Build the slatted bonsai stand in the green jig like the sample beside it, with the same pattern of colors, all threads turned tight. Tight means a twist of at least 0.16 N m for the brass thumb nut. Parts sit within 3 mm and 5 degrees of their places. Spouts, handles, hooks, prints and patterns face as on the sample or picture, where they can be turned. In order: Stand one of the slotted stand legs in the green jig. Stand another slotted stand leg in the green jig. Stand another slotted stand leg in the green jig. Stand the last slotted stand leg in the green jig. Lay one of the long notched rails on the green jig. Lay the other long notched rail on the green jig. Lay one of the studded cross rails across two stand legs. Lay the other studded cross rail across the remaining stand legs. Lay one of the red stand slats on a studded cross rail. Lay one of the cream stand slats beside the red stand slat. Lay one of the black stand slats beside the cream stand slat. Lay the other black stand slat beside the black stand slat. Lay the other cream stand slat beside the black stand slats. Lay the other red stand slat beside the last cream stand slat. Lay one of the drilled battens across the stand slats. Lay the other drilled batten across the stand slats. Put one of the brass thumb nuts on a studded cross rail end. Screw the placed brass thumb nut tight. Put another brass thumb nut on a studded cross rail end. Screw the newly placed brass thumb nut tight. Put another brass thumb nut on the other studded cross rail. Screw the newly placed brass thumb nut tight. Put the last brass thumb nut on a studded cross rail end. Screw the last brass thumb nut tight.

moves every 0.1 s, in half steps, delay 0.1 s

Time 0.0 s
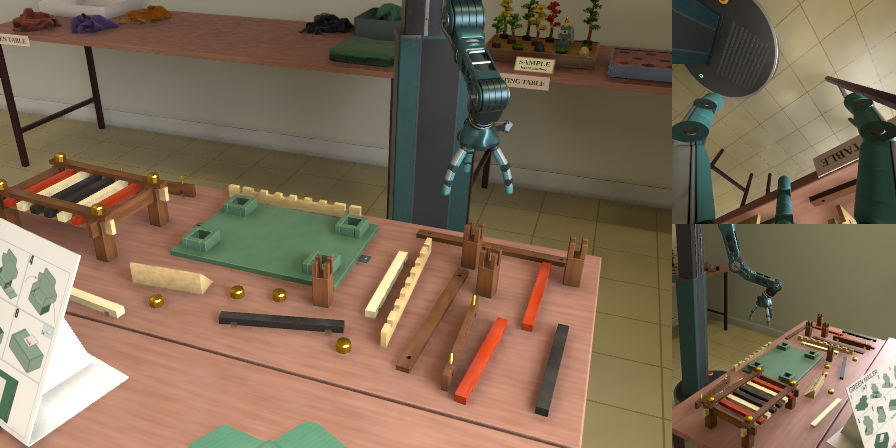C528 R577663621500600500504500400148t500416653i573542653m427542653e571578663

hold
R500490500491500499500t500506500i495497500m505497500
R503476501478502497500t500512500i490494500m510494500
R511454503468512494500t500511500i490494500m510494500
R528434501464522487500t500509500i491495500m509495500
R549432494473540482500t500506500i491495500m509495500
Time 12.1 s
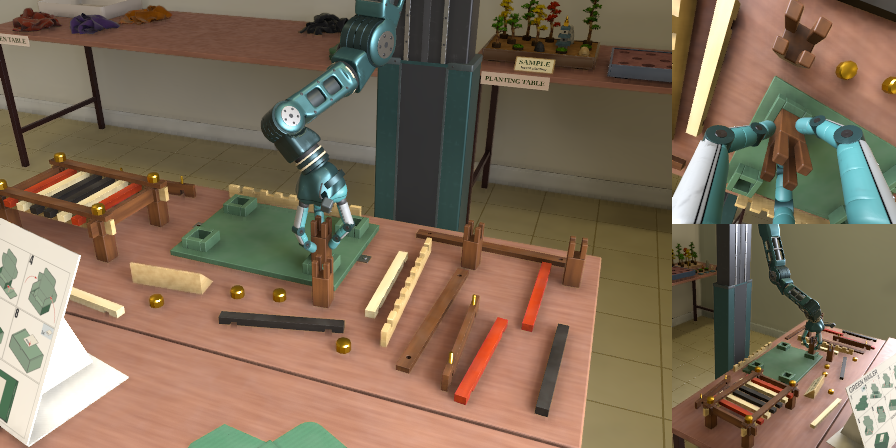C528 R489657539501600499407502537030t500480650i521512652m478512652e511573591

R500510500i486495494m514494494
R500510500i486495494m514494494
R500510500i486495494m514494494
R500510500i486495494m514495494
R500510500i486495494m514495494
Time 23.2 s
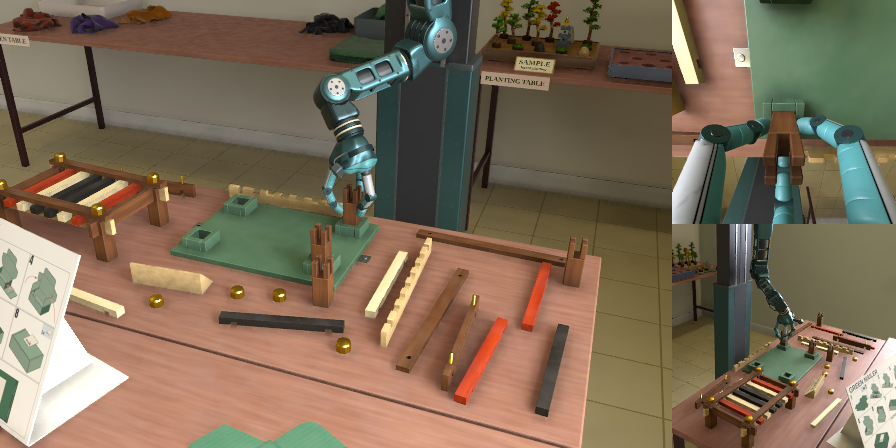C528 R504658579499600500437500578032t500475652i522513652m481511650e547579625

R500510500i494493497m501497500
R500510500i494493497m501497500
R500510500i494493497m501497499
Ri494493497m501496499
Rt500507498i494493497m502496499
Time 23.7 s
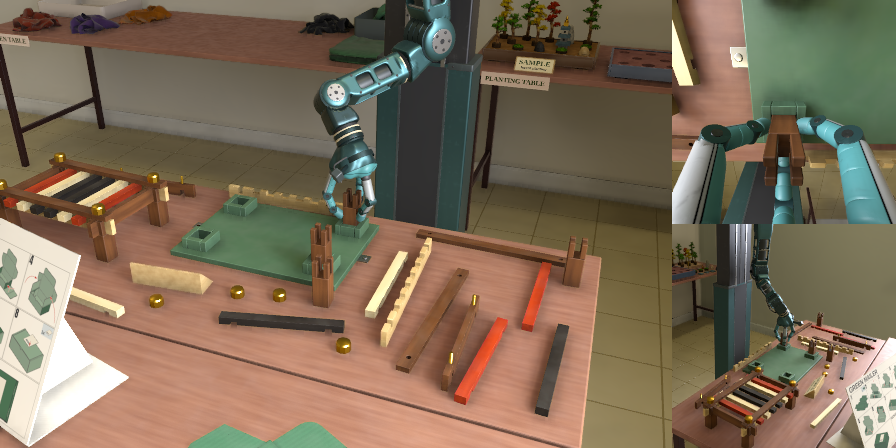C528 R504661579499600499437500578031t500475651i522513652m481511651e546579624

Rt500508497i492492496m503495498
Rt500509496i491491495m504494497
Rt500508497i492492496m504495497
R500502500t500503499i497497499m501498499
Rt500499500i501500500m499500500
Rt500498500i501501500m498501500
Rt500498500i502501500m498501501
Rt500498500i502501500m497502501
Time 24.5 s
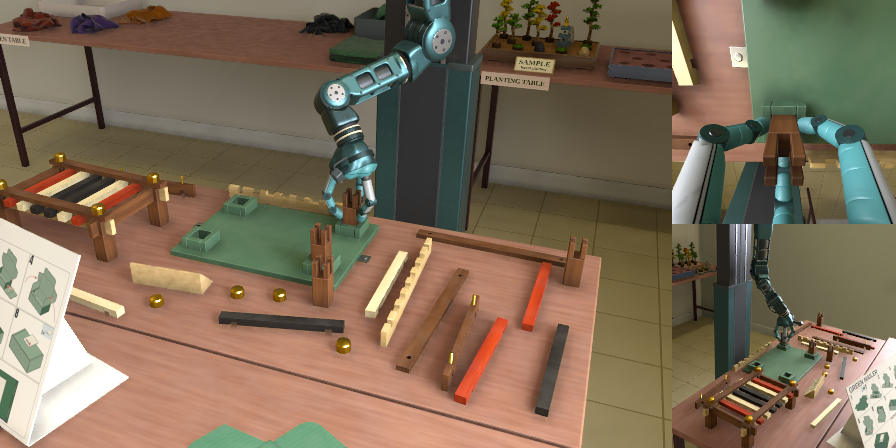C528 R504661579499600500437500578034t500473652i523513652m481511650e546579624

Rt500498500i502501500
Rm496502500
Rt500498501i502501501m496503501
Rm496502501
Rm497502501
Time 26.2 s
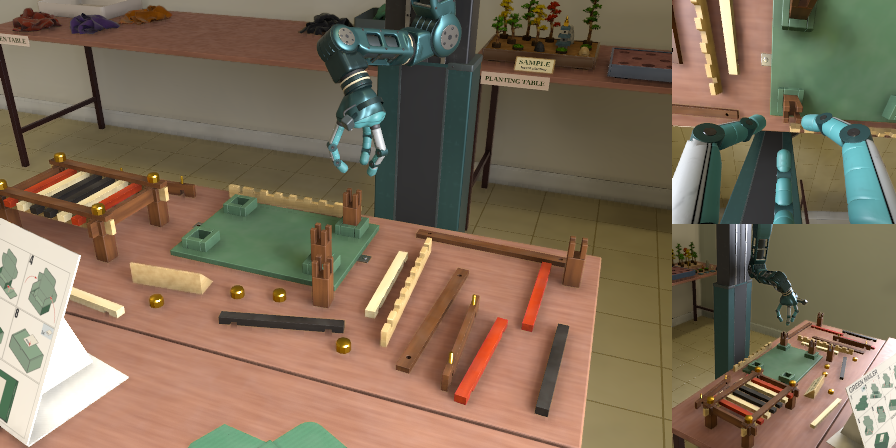C528 R511627575499600500429500571049t500467652i528516653m472516652e548578631

R606458452500454500500
R615480447499454498500
R618494444499460496500
R619500446499466496500
R621500445499472498500
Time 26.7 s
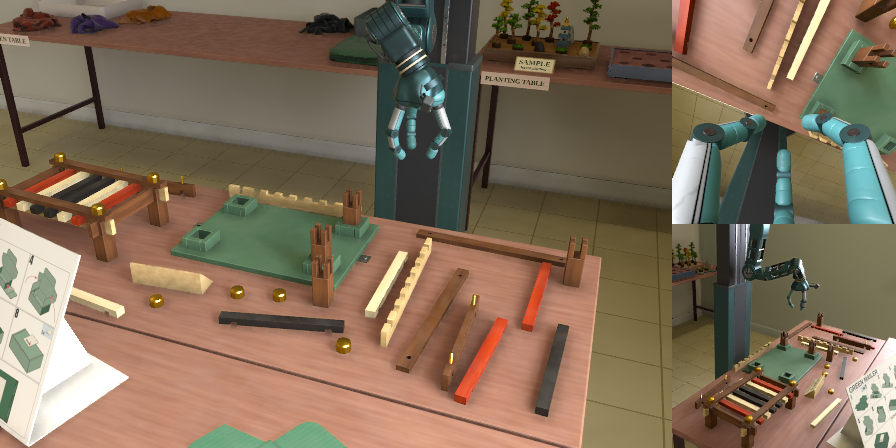C528 R537620563499600500409499541049t500467652i528516653m472516652e537579632

R620500443501480497500
R620502443501486496500
R621502445499492496500
R621500445
R621500445
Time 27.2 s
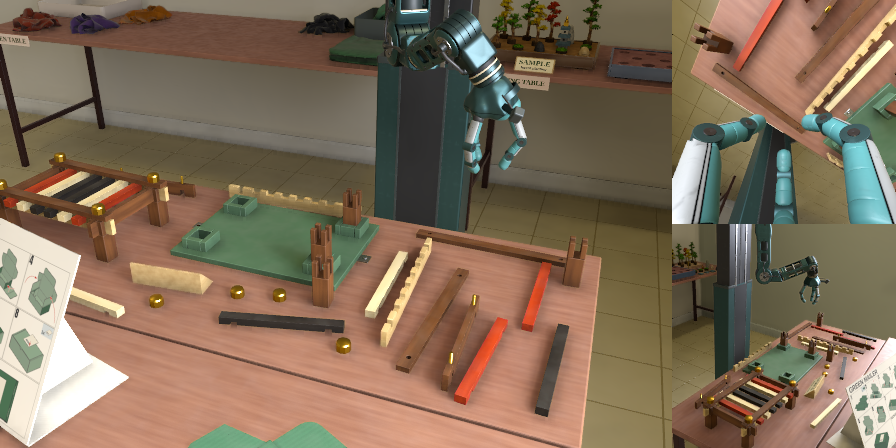C528 R572620547499600500403499525049t500467652i528516653m472516652e536580609

R619500446499504498500
R615500447499506498500
R604500452499506498500
R588500460499506498500
R566500470499506498500
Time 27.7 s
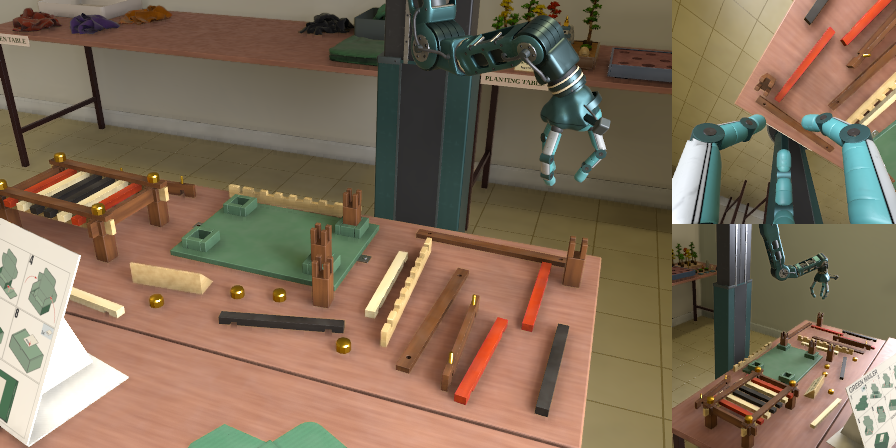C528 R600620535499600501404499528049t500467652i528516653m472516652e548576594

R544498481497506499500
R522498490
hold
hold
hold
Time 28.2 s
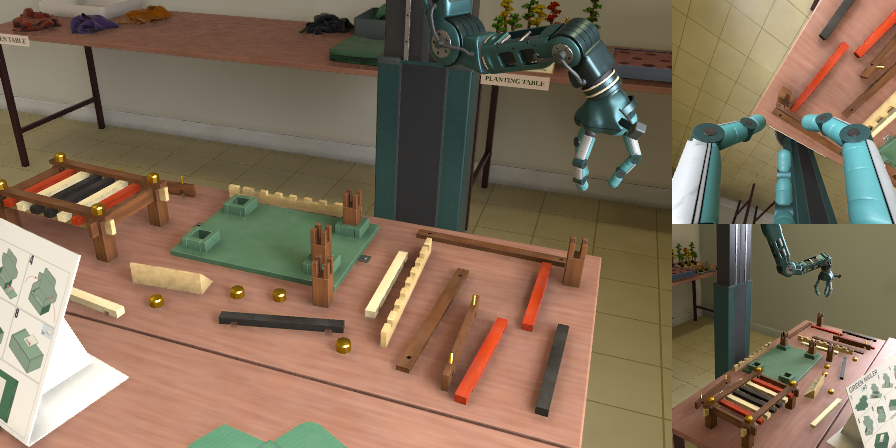C528 R610620530500600500405500532049t500467652i528516653m472516652e555573588

R500502500
R500508500e500508500
R500522500e499522498
R500536500e500536500
R500548500e500542500
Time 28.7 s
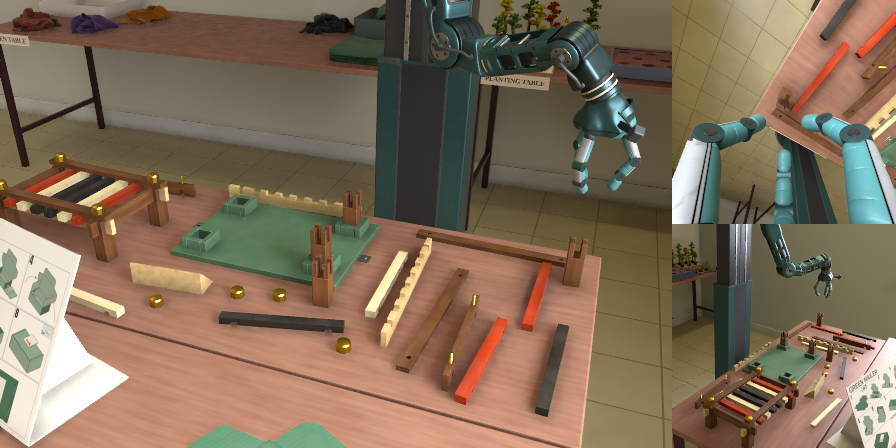C528 R610622530500600500405500532049t500467652i528516653m472516652e555575588

R500550500e500542500
R500548500e500540500
R500542500e500540500
R500536500e500540500
R500536500e500540500
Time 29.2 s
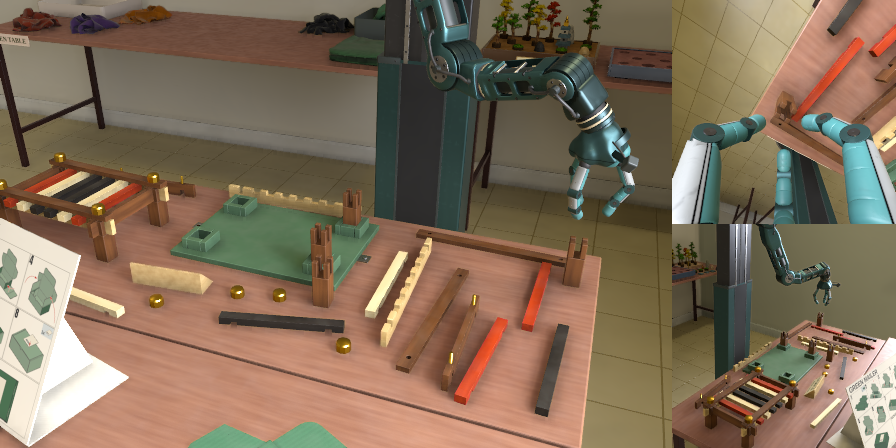C528 R610636530500600500405500532049t500467652i528516653m472516652e555588588

R500538500e500540500
R500540500e500540500
R500534500e499540498
R498520501e501534497
hold
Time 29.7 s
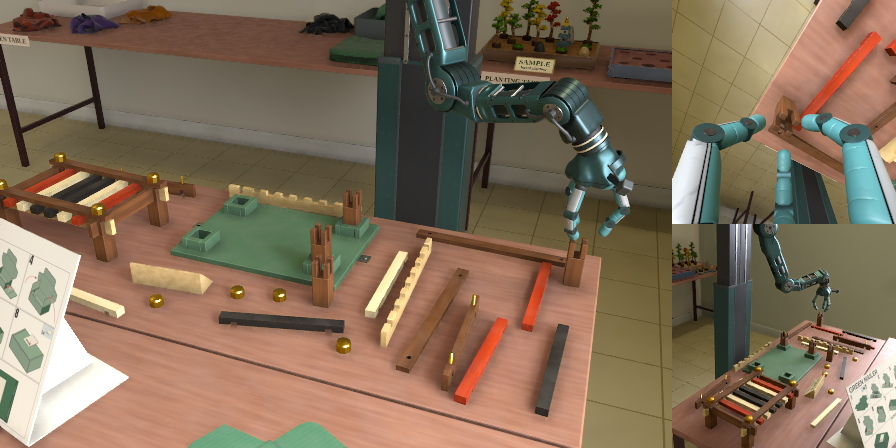C528 R610646530500600500405500531049t500467652i528516653m472516652e555599588

R500500500
hold
hold
hold
R500526500
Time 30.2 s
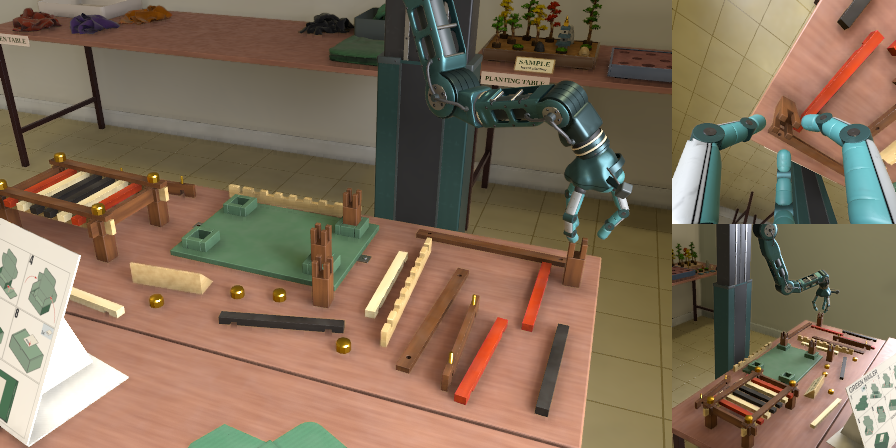C528 R610646530500600500405500532049t500467652i528516653m472516652e555599588

R500552500
R498566501
R500566500
R500554500
R500536500
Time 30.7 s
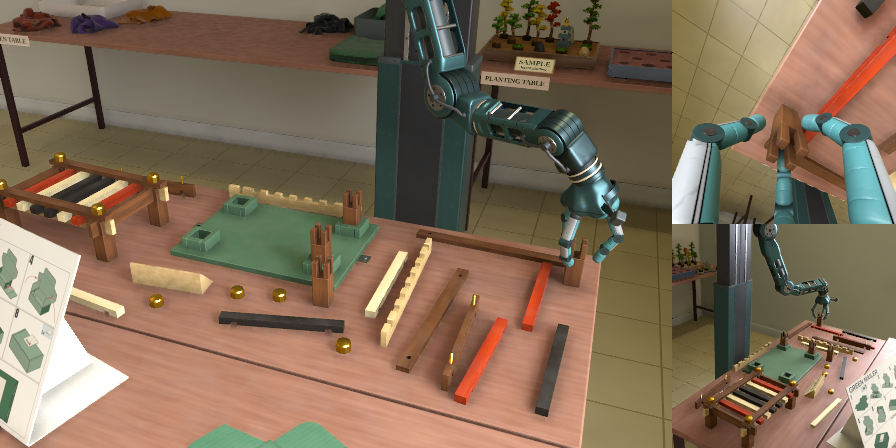C528 R610661530500600500405500532049t500467652i528516653m472516652e555599589

R500518500
hold
hold
Rt500503500i497498500m502499500
Rt500508500i492496500m506496500
Rt500512500i490494500m510495500
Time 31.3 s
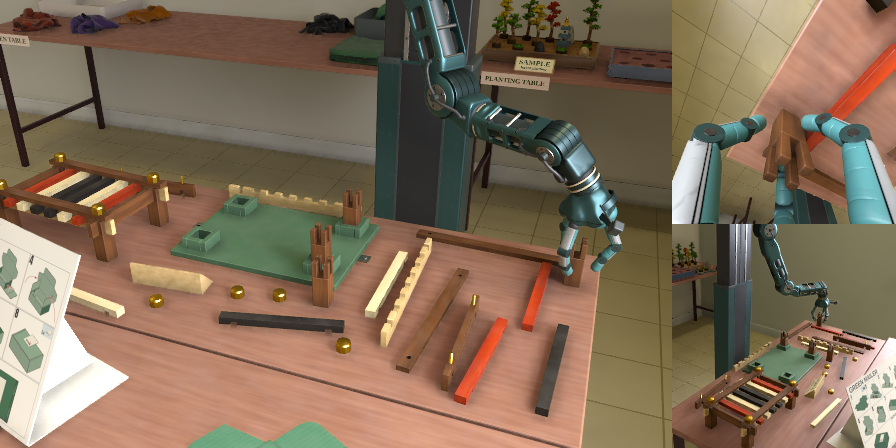C528 R610664530500600500405500532046t500469652i527516653m473516652e555599589

Rt500501500i498499499m501499500
Rt500503498i494497497m505497498
Rt500505497i489494494m510494495
Rt500509496i486492494m513492494
hold
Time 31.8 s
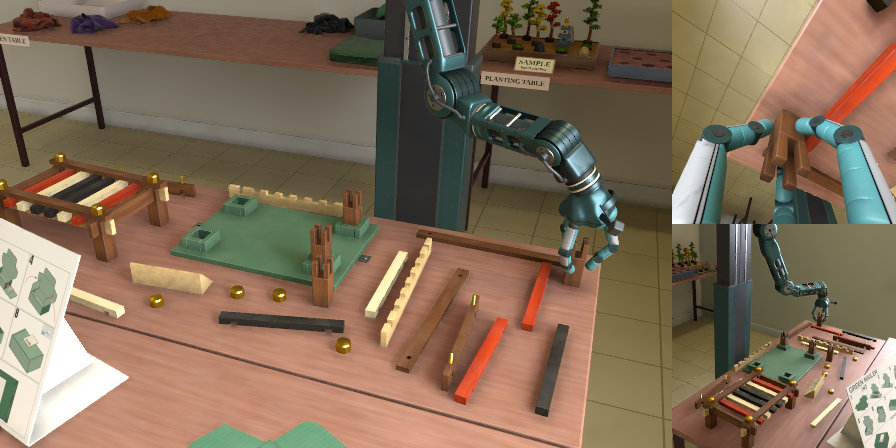C528 R610664530500600500405500532030t500480650i521512651m477513652e555599589

Rt500503499
hold
hold
hold
R498470501
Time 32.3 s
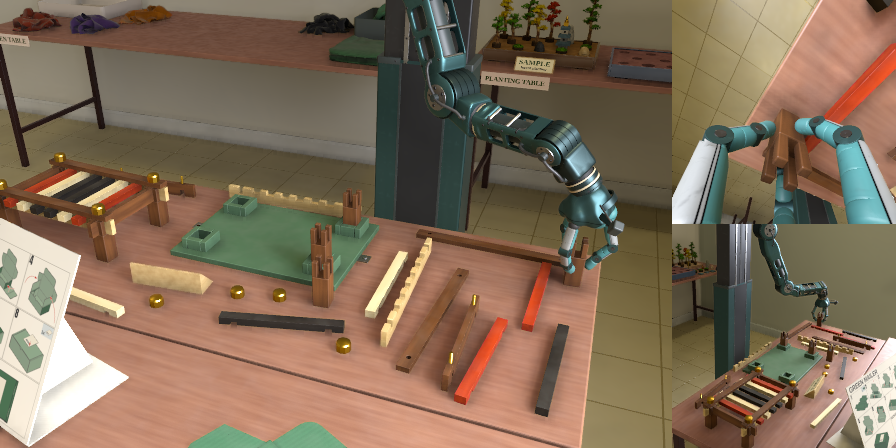C528 R610664530500600500405500532030t500480650i521512652m477513652e555599589

R496436501
R487406504
R472388511502502499500
R447390524
R423406534501504502500
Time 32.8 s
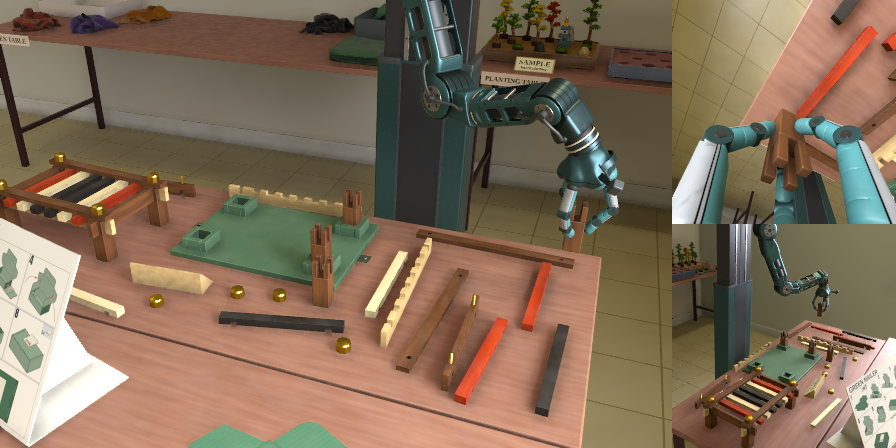C528 R606642532501600500405501532030t500480650i521512652m477513652e553600590

R398436542501506502500
R386464549503508501500i487494494
R379486553503512501500i487494494
R377498554501514502500i487494494
R377502554501518504500i487494494
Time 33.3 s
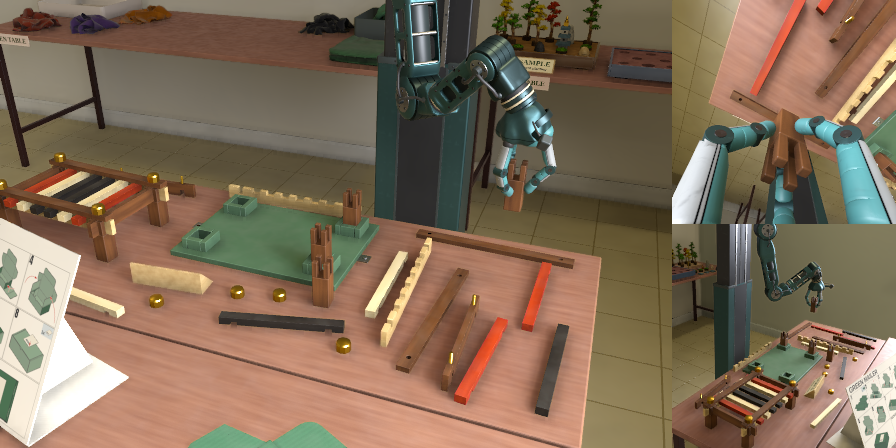C528 R574629546501600499409501541030t500480650i521512651m477513652e538606606

R377502554503524503500i487494494
R377502554503530501500i487494494
R376502552501534502500i487494494
R376502552501542504500i487494494
R378500551501548504500i487494494
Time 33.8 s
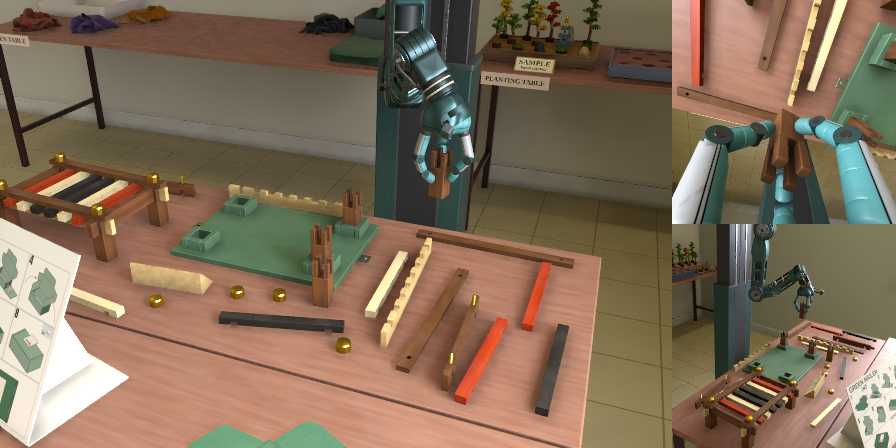C528 R540629560500600500425500566030t500480650i521512651m477513652e535606627

R381502553501552502500i487494494m513493494
R384502549503556501500i487494494m513494494
R386502549503558503500i487494494
R387502546501560504500i487494494
R386502549501560502500i487494494m513494495
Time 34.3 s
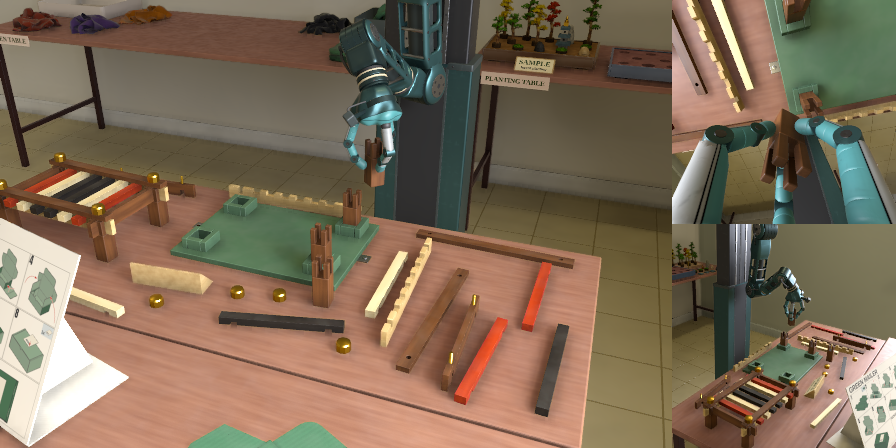C528 R509630573501600501468500595030t500480650i521512651m478513651e545605628

R382500550503558501500i487494494m513494495
R378500551503552503500i487494494m513494495
R374502553503548503500i487494494m513494494
R372502553503542501500i487494494m513494494
R374502553501536502500i487495494m513494494
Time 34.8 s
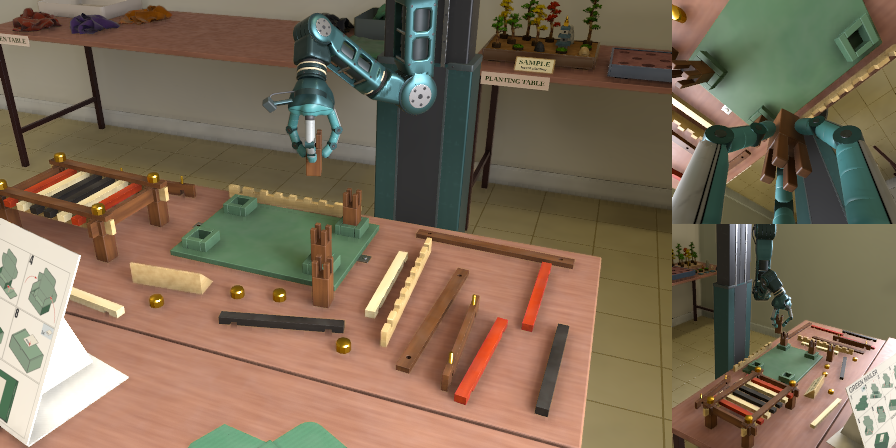C528 R477630587501600501514498599030t500480650i521512651m478513651e533607617

R374506553501530502500i487495494m513494495
R376514552503524501500i487495494m513494495
R384534549503518501500i487495494m513494495
R397558545501514502500i487495494m513494494
R427576533i487495494m513494494
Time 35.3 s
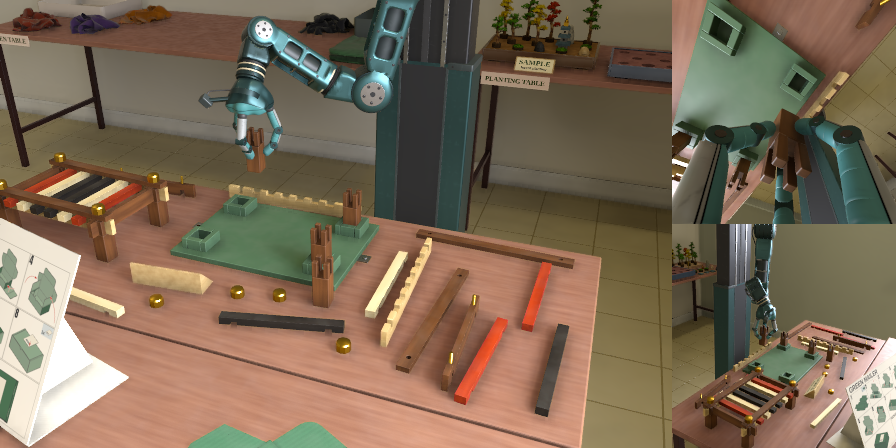C528 R446637600502600502535498594030t500480650i521512651m478513651e512604617

R456582519501504504500i487495495m513494495
R480570509i487495494m513494495
R492552503501502502500i487495494m513494495
R498530501i486495495m513494495
Ri487495495m513494495
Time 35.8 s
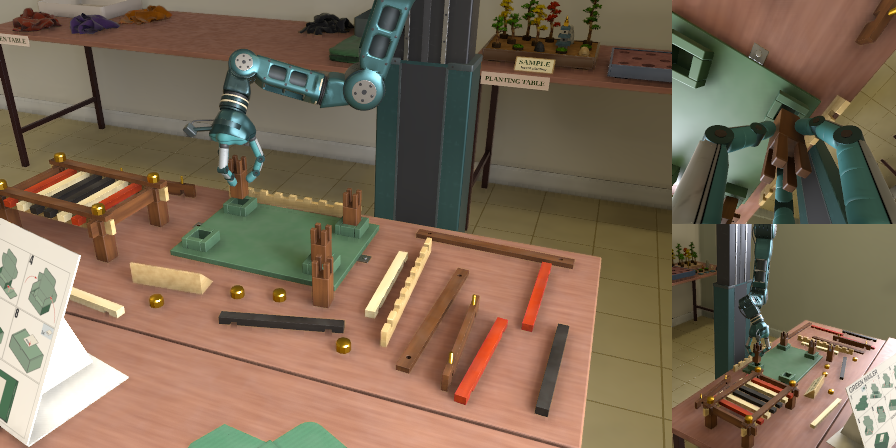C528 R440653602501600502537498593030t500480650i521512651m478513651e511604617

Ri487495495m513494495
Ri486495494m513494495
Ri486495494m513494495
R501504502496502499500i486495494m513494495
R499508504493506498500i486495494m513494494
R499508503i486495494m513495494
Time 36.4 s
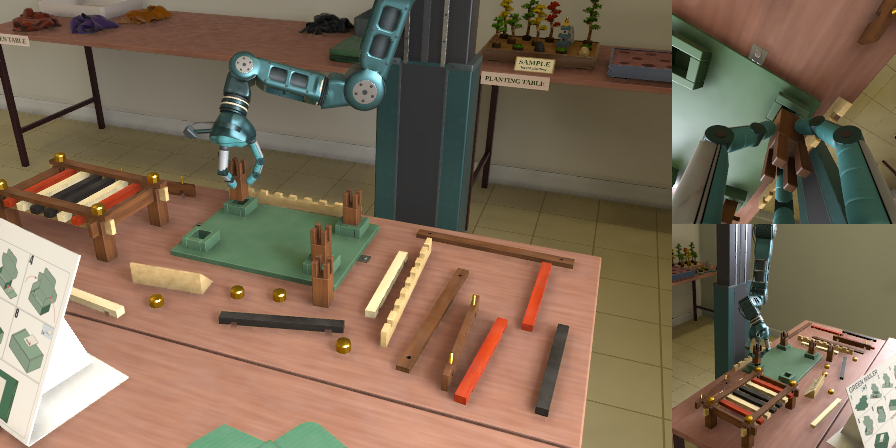C528 R440654603501600500538500593030t500480650i521512651m478513651e511604618

R498506501i486495494m513495495
R500506500i486495494m513495495
R500508500i486495494m513495495
R500508500i486495494m513495495
R500508500i486495494m513495495
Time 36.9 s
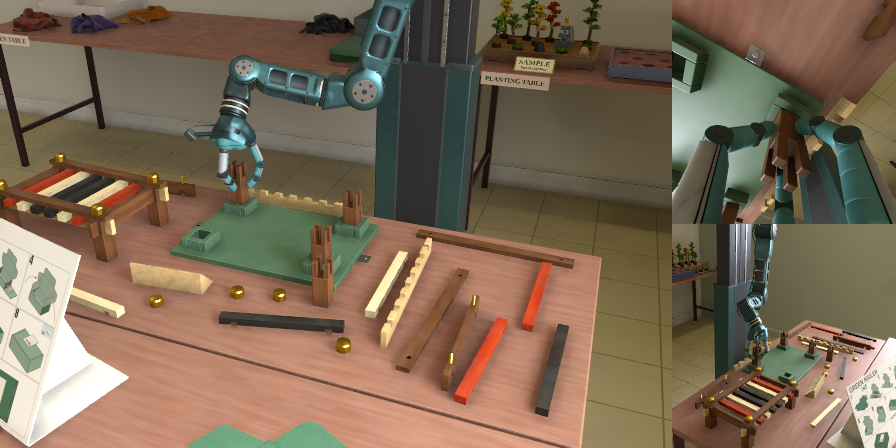C528 R439655603502600499539500592030t500480650i521512651m478513651e511604618

R500510500i486495494m513495495
R500512500i486495494m513495495
R500510500i486495494m513495495
R502510499i486496494m513495495
R502510499i486496494m513495495
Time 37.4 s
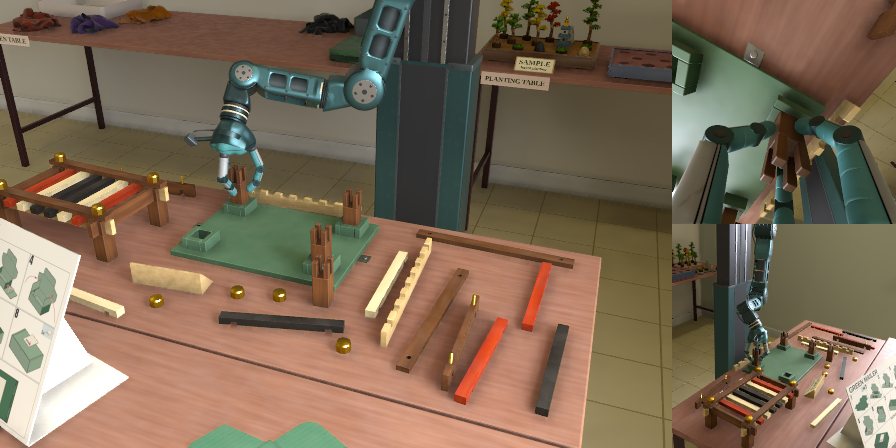C528 R439658603502600499539500592030t500480650i521512651m478513651e511604618

R500510500i486496494m513495495
R500510500i486496494m513495495
R500510500i486496494m513495495
Rt500502499i486496494m514495495
Ri486496494m514495495
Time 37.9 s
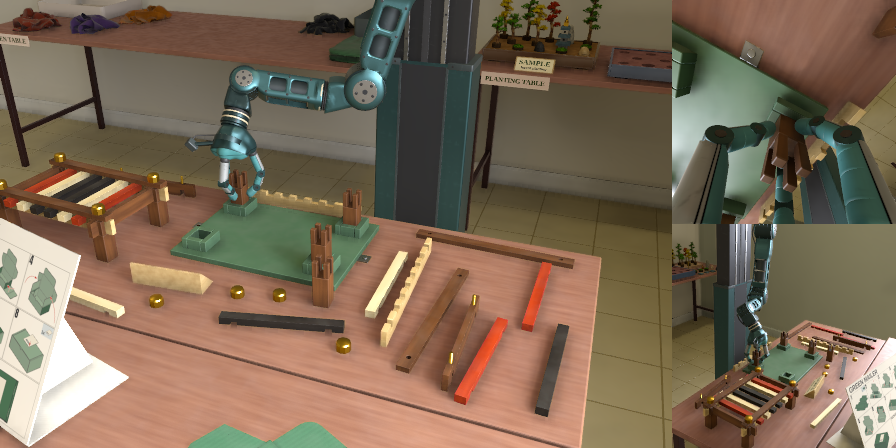C528 R439661603502600499539500592030t500481650i521512651m478513651e511604618

Ri486496494m514495495
Ri486496495m514495495
Ri489497496m510496496
Rt500501500i496499499m504499499
Rt500499500i501500500m499500500
Rt500498500
Rt500498500i501501500m499501500
Rt500497500i502501500m498501500
Rt500497500i502501500m498501500
Rm498501500
Rt500496501i502501500m499500500
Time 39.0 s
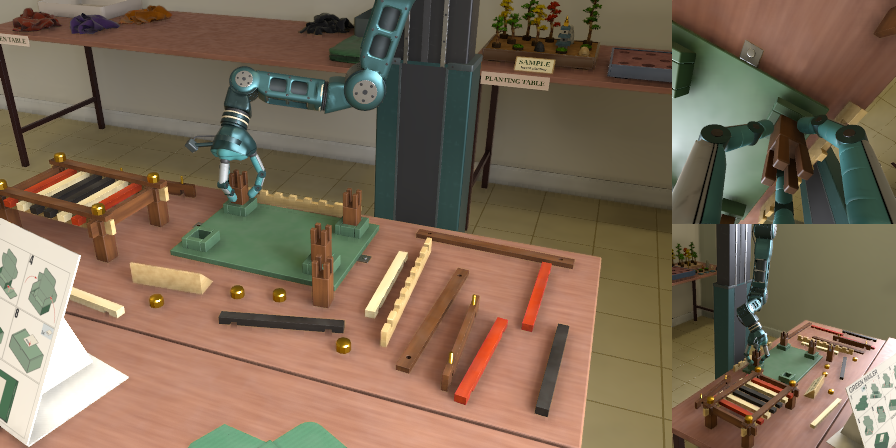C528 R440661603502600499539500592038t500476650i524514652m474515652e511604618

Rt500495502i502501500
Rt500495502
Rt500496502i502501501m499500501
hold
hold
Rt500499500
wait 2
